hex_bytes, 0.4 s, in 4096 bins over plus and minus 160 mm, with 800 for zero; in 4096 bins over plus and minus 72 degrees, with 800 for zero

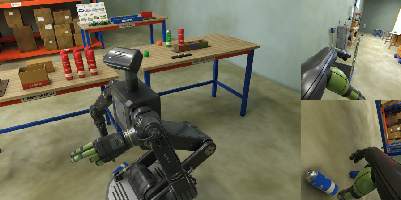R -394 1264 1472, 25 89 37, -82 0 57, 84, tips 15 -3 124, 23 96 126, 6 97 125, -10 40 66, -22 39 60. L -235 508 630, -79 57 25, 51 36 78, 96, tips 15 12 123, 23 -106 124, 6 -106 125, -10 -40 66, -21 -39 59. Base. Camera 1472, -3 46 89, 100 6 0

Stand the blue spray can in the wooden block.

8D28019A88008008001FC8008008008008008008008008008008008008008008006A089E90D800800800000800800800800800800800800800800800800800800800800800800
